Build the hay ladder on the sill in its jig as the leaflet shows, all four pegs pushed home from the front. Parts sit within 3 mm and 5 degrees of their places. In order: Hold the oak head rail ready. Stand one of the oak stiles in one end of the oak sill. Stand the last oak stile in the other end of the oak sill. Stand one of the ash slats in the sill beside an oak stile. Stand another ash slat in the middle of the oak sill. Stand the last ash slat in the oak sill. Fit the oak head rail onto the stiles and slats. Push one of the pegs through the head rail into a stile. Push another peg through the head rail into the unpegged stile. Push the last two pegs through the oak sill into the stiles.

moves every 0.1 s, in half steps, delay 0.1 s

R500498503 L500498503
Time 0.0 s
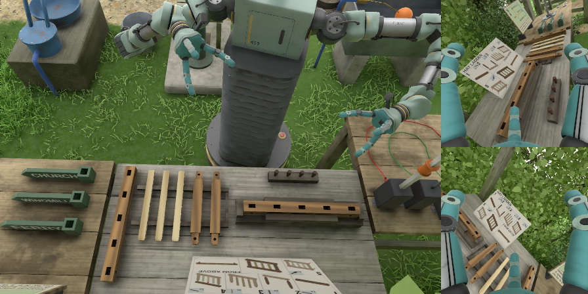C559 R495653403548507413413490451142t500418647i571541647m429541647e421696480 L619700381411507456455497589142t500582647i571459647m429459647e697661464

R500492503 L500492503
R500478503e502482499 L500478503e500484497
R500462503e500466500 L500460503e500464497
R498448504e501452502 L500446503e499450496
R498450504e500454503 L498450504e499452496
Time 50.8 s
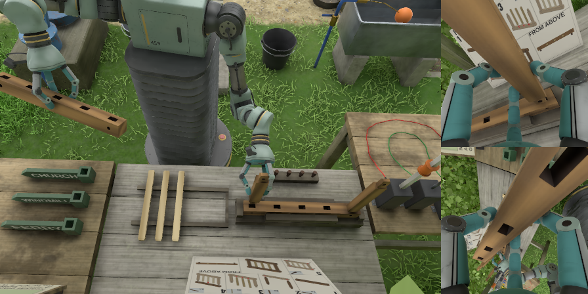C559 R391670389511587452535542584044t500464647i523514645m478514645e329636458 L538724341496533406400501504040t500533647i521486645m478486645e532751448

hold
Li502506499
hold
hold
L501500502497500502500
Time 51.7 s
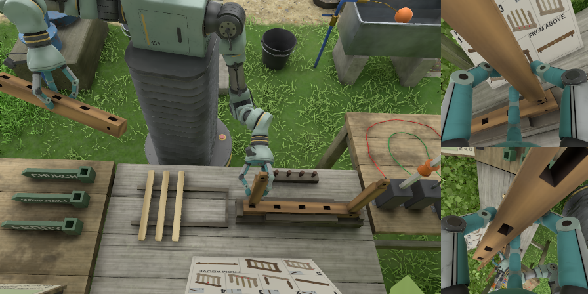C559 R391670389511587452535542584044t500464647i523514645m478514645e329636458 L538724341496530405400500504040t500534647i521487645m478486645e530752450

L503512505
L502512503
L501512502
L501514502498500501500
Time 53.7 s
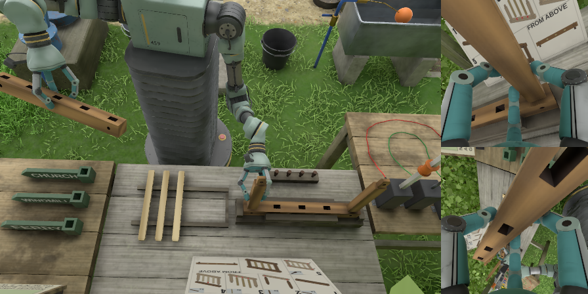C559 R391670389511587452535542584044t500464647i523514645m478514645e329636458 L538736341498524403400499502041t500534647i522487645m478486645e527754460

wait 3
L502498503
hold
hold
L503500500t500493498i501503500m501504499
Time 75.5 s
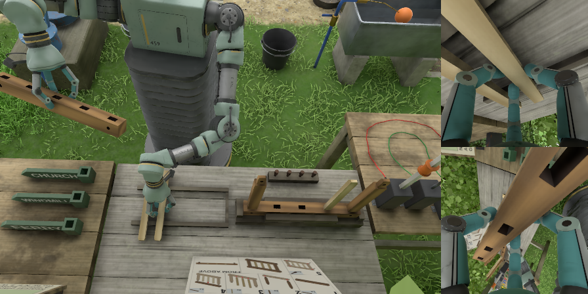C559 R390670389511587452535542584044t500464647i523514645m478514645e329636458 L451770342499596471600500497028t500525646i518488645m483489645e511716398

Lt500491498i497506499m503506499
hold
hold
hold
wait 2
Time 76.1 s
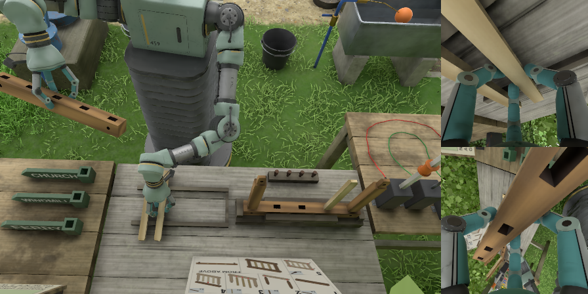C559 R391670389511587452535542584044t500464647i523514645m478514645e329636458 L451770342499596471600500497028t500524647i517489646m483489646e511716398

L506498501t500491496i498507498m502507498
hold
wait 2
L502496503
L502486503
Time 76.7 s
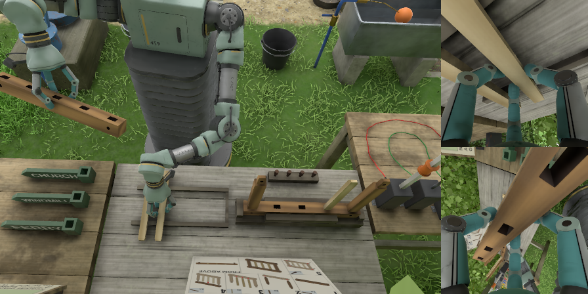C559 R391670389511587452535542584044t500464647i523514645m478514645e329636458 L451770342499596471600500497028t500524647i517489646m483489646e511716398

L502472503
L504448502500498503500
L507428503500492507500
L517416503501478522500
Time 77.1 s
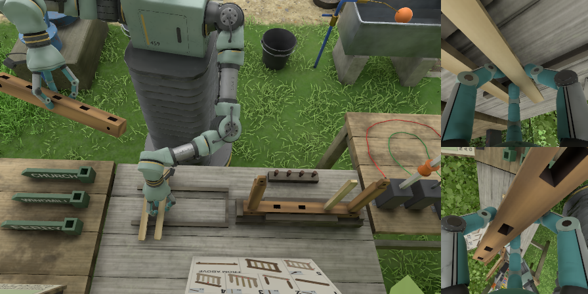C559 R391670389511587452535542584044t500464647i523514645m478514645e329636458 L451766342499596471600501498028t500525647i518489646m483489646e512715397

L526416506501462539500t500491497i494504497m506505497
L536420506501446556500
L543424509501434568500
L551426510502430572500
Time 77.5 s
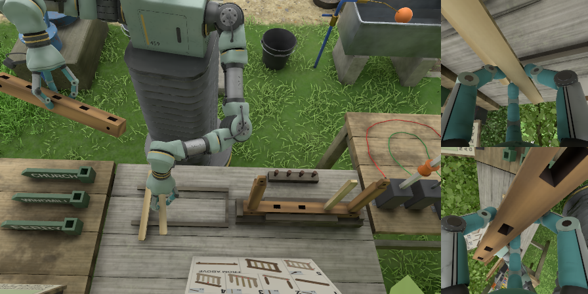C559 R391670389511587452535542584044t500464647i523514645m478514645e329636458 L456751343481593468593527524026t500524647i515489645m485488645e525715397

L561428513503428574500e598540551
L572432515502428575500
L584436519502428575500
L597440522502428575500
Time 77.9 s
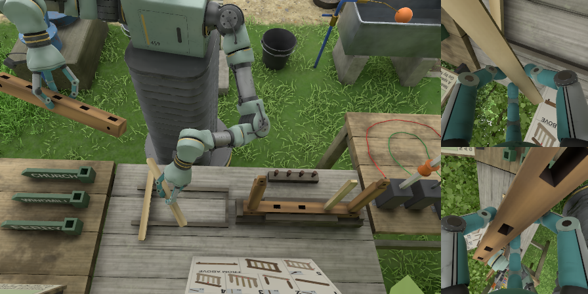C559 R391670389511587452535542584044t500464647i523514645m478514645e329636458 L464741344461582459563557554025t500524647i515489645m485488645e538720404

L609442526503428574500i498505498
L617446527503428574500e588548614
L624448530501428573500i498505499m503507498e574550624
L629452533501428573500e558552633
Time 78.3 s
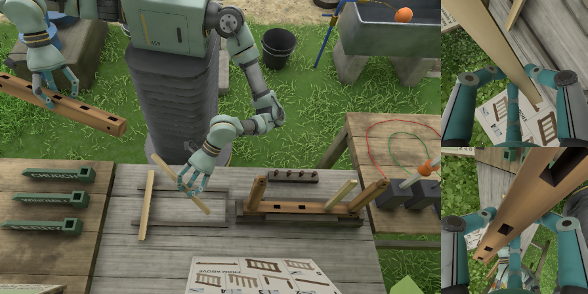C559 R391670389511587452535542584044t500464647i523514645m478514645e329636458 L481731347450564441508571570025t500524647i515489645m485489645e555727420

L633456535501428573500e542552639
L638462539501430573500e525552642
L645466542502430572500e505552641
L651472540503432569500
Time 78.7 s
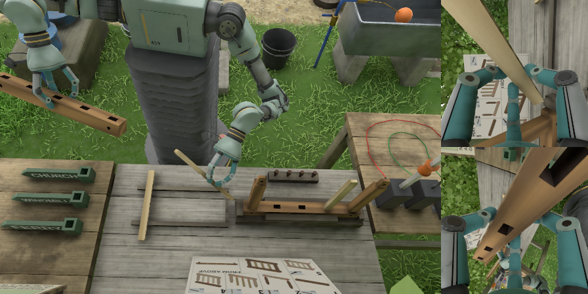C559 R391670389511587452535542584044t500464647i523514645m478514645e329636458 L506723353457542420446559560025t500525647i515489645m485489645e564737448

L656476536503434567500
L659482527501440560500
L662486520501448553500
L663492509501456543500e505502555
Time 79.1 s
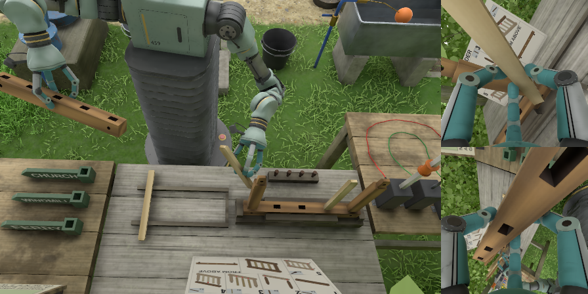C559 R391670389511587452535542584044t500464647i523514645m478514645e329636458 L529720357472532410415535539025t500525647i515489645m485489646e563742463

L665494501501462536500e517492537
L665498493502468533500e522486521
L661498489499470530500
L649500482500474527500i499505499m502507498
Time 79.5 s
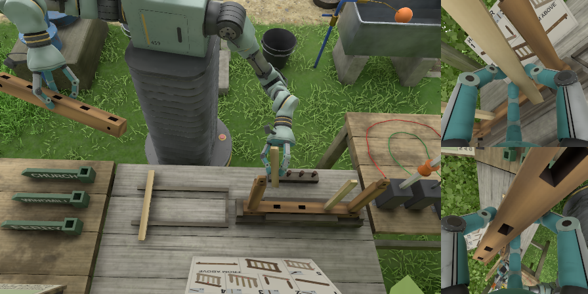C559 R391670389511587452535542584044t500464647i523514645m478514645e329636458 L560719356486528405402512518025t500525647i515489645m485489646e567740472

L631502473501478522500
L600508461502484516500
L572512449500488510500
L544518442
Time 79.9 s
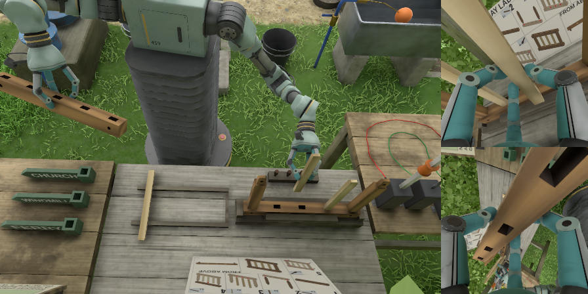C559 R391669389511587452535542584044t500464647i523514645m478514645e329636458 L579721350493527404400501508025t500525647i515489645m485489646e571736468

L526518440
L515514452
L508508467
L506502484
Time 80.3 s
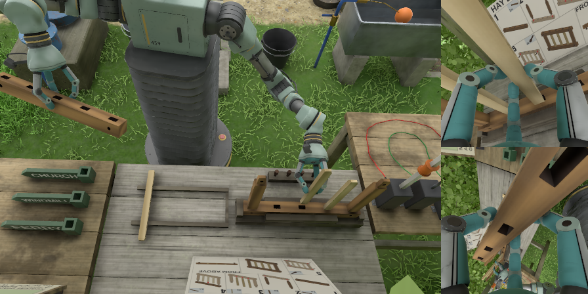C559 R391670389511587452535542584044t500464647i523514645m478514645e329636458 L583724341494527404400500506025t500525647i515489645m485489646e571736461

hold
L500498500i500505499m502507498
hold
hold
hold
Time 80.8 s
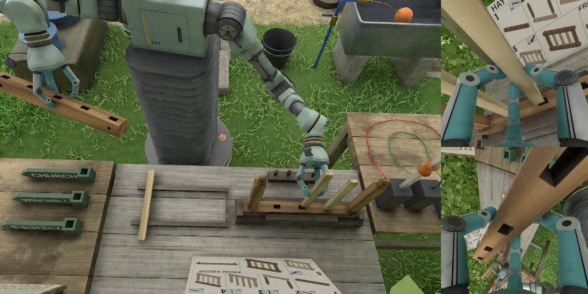C559 R391669389511587452535542584044t500464647i523514645m478514645e329636458 L583724340494527404400500506025t500525647i515489645m485489646e571735460

hold
L498496504
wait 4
L498502501500498503500i501506499
L497506502498498504500
L496510501499498506500
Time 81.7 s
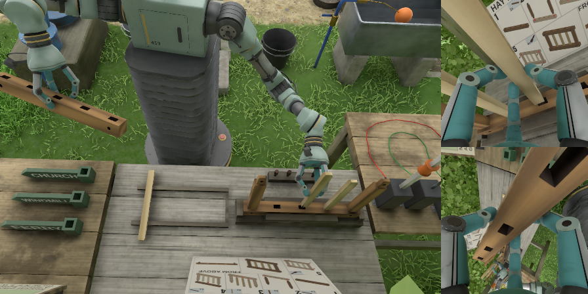C559 R391670389511587452535542584044t500464647i523514645m478514645e329636458 L583724340494527404400500506026t500525647i515489645m485489646e571736460

L497512502498498504500
L498512501
L500512503498498501500
L500510503
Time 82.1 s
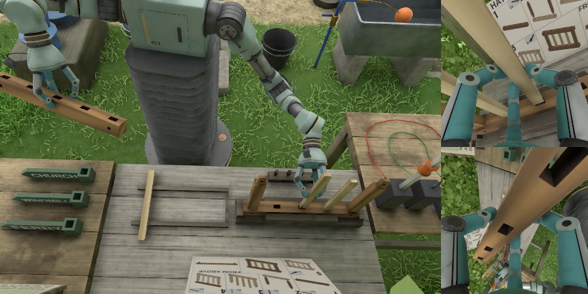C559 R391670389511587452535542584044t500464647i523514645m478514645e329636458 L582727340495526404400498505026t500525647i516490645m485489646e569737460

L500512503
L500512503
L500512503e489508495
L500512503
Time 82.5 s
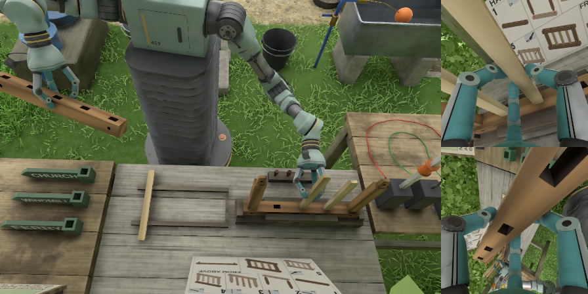C559 R391670389511587452535542584044t500464647i523514645m478514645e329636458 L582729340496526403400498504026t500525647i516490645m485489646e567738461

L501512502
L501510502
L500512503
L500512503
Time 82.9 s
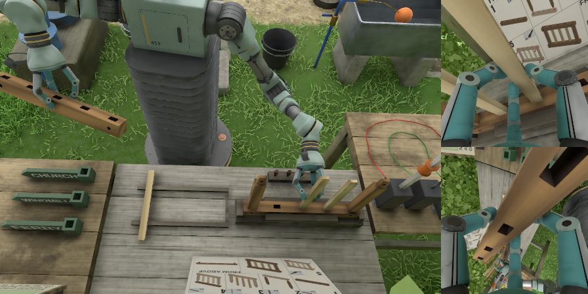C559 R391670389511587452535542584044t500464647i523514645m478514645e329636458 L583731340495526403400497504026t500525647i516490645m485489646e566739461

L500514503
L500512503
L500512503
L500512503
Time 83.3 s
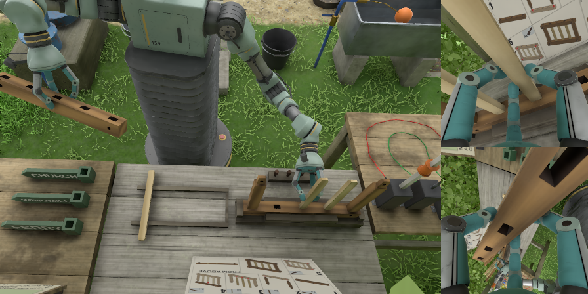C559 R391670389511587452535542584044t500464647i523514645m478514645e329636458 L582734340495526403400498504026t500525647i516490645m485489646e566740461

L498512501
L498512501
L501508502
L501504502
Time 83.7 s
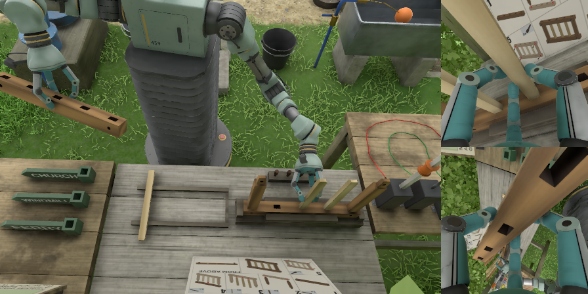C559 R391670389511587452535542584044t500464647i523514645m478514645e329636458 L582737340495526403400498504026t500525647i516490645m485489646e565740462

hold
hold
Lt500493498i500503500m501504499
Lt500498500i500501500m500501500
Lt500501500i501500500m499500500
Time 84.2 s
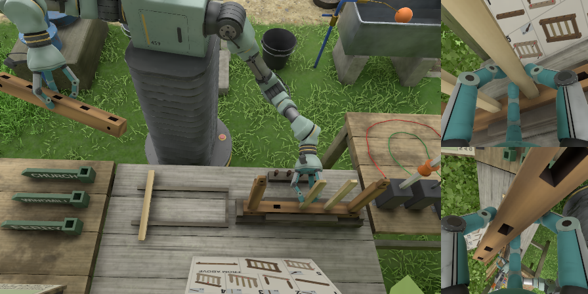C559 R391670389511587452535542584044t500464647i523514645m478514645e329636458 L582737340495526403400497504026t500525647i516490646m485489646e565740462

Lt500502500i502499500m497499500
Lt500503499i504498500m496499500
Lt500505499i507497500m492497500
Lt500509499i511495500m488495500
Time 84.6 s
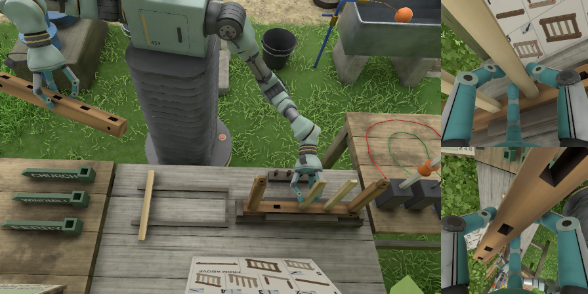C559 R391670389511587452535542584044t500464647i523514645m478514645e329636458 L582737340495526404400498504034t500529647i520488646m481487646e565741462

Lt500506500i509495501m490495501
Lt500502500m493497501
Li503498501
L499496506
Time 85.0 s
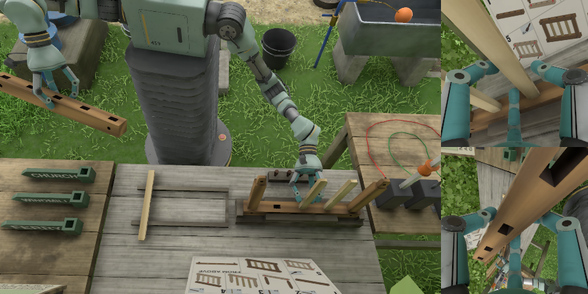C559 R391670389511587452535542584044t500464647i523514645m478514645e329636458 L582737340496526403400498504051t500535647i528483647m472483646e565741462

L499496513i501500500
L501494526
L502490548
L498486566500502500500
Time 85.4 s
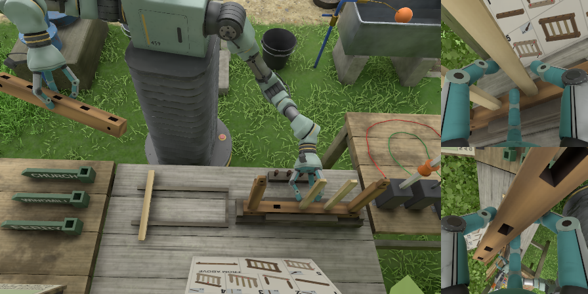C559 R391670389511587452535542584044t500464647i523514645m478514645e329636458 L582737342496526404400498504052t500534647i529483647m471483646e565741463

L487484578499504496500
L467484575499510491500
L436484562499518481500e496502560
L403482547499528471500e494500543
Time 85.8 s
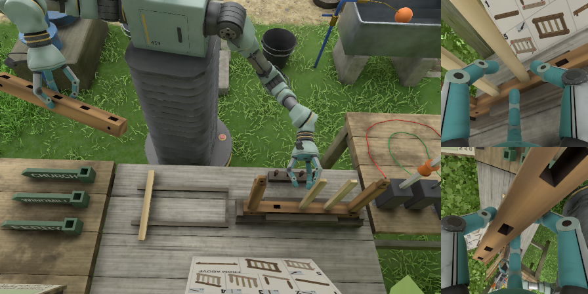C559 R391669390511587451535542584044t500464647i523514645m478514645e329636458 L580735354493526404400500507052t500534647i529483647m471483647e566741474

L373482532498536462500
L350480521498542455500
L338482514498546452500
L335482509499548450500
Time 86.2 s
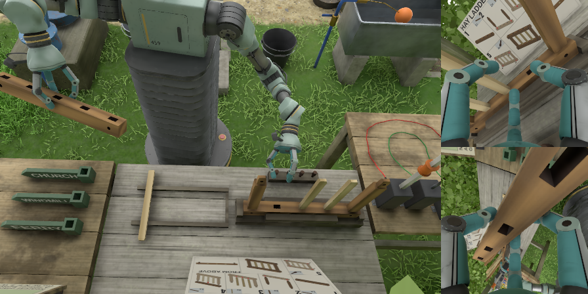C559 R391670389511587452535542584044t500464647i523514645m478514645e329636457 L555732359478529407408525529052t500534647i529483647m471483647e565740480

L334484505497550448500e514494451
L335488499498554445500e515492428
L335494492497558441500
L336498484498562438500
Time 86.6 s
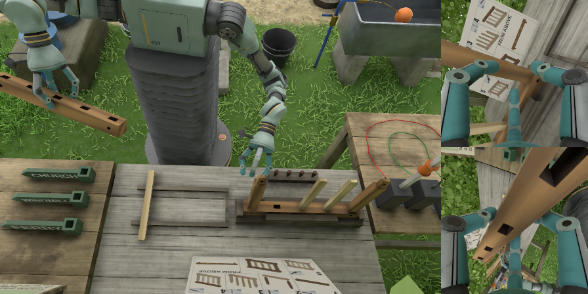C559 R391670389511587452535542584044t500464647i523514645m478514645e329636458 L530731360464535414428548550052t500534647i529483647m471483647e567740474

L337502478497564433500
L338504473497568431500e496460329
L339506470498570428500e468458314
L340510469499570427500e439456310
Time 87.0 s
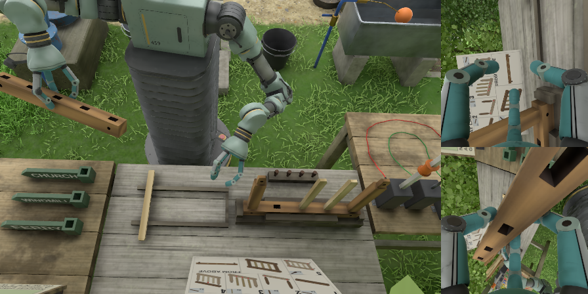C559 R391670389511587452535542584044t500464647i523514645m478514645e329636458 L503732356451550429472569567052t500534647i529483647m471483647e569735452

L343514469498570425500e414452316
L349518470499570427500e392450331
L357526471498572428500e378448349
L365532473498572428500e367446369
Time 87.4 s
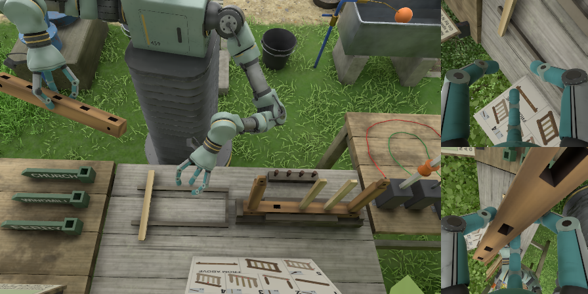C559 R391670389511587452535542584044t500464647i523514645m478514645e329636458 L477736351452571448530569566052t500534647i529483647m471483647e557728423

L374542474499572427500e360446389
L382548476498572425500
L388552477498574425500
L391554477498574425500
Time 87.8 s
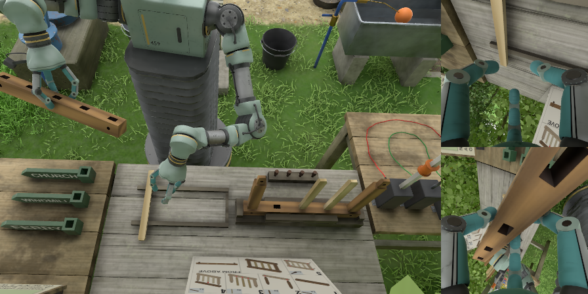C559 R391670389511587452535542584044t500464647i523514645m478514645e329636458 L456744347468588464578546543052t500534647i529483647m471483647e535720403

L397552480499570430500
L408546482498560438500
L432536487498546452500
L457522491498530470500
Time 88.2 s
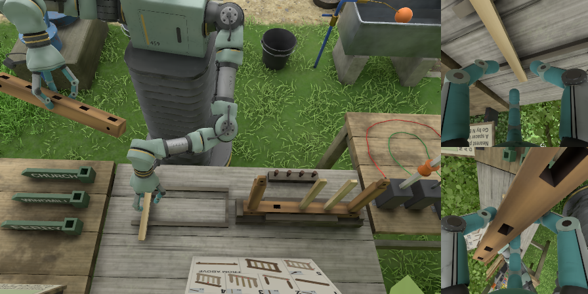C559 R390670389511587452535542584044t500464647i523514645m478514645e329636458 L440753343493595471599510507052t500534647i529483647m471483647e508711394

L480510497498516484500
hold
hold
L502498503
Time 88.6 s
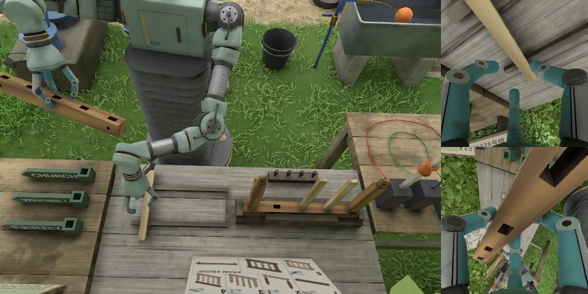C559 R391670389511587452535542584044t500464647i523514645m478514645e329635458 L436756342500596471600499497052t500534647i529483647m471483647e497707394

hold
hold
hold
hold
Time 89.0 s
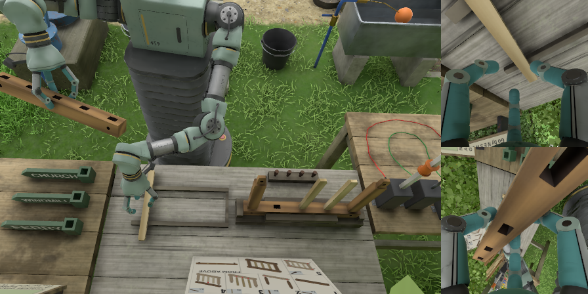C559 R390670389511587452535542584044t500464647i523514645m478514645e329635458 L435756342500596471600499497052t500534647i529483647m471483647e497707394

L505496504
hold
hold
L504498502
hold
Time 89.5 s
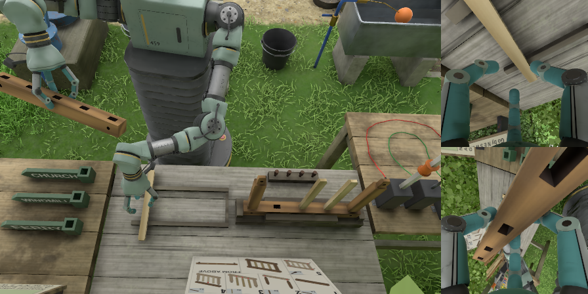C559 R391670389511587452535542584044t500464647i523514645m478514645e329635458 L436756342500596471600500497052t500534647i529483647m471483647e498708394

hold
L504518502
L505538504501500502500
L505560504
L502564503
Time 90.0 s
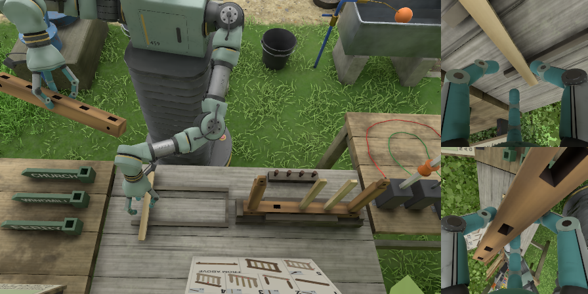C559 R390670389511587452535542584044t500464647i523514645m478514645e329635458 L436760343499596471600500497052t500534647i529483647m471483647e498709395

L502558503
L502542503t500496500i496502500m503502500
L502522503t500488500i489506500m510506500
Lt500488500m510506500
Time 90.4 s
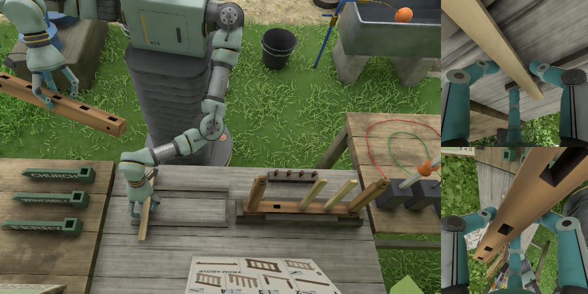C559 R390670389511587452535542584044t500464647i523514645m478514645e329635458 L436769342499596471600500497048t500532647i528484647m472484647e497712397

Lt500488500i490506500m510506500
Lt500499499i498502499m501501499
Lt500496497i496504497m504504497
Lt500495496i495505496m504505496
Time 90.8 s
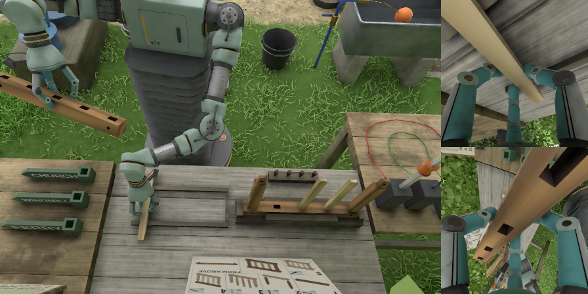C559 R391670389511587451535542584044t500464647i523514645m478514645e329635458 L436770343499596471600500497032t500525647i519487647m480487647e497713398

Lt500491497i493506497m507506497
Lm505505498
Li496506498
Lm503505498
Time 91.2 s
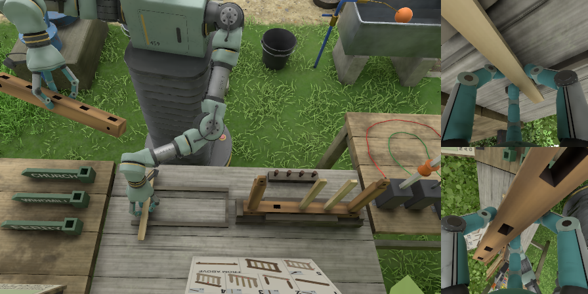C559 R390670389511587452535542584044t500464647i523514645m478514645e329635458 L436770343499596471600500497028t500524647i516488646m483488645e497713398

hold
hold
L503486500i498507498m502506499
L504472502
L504448502500498503500
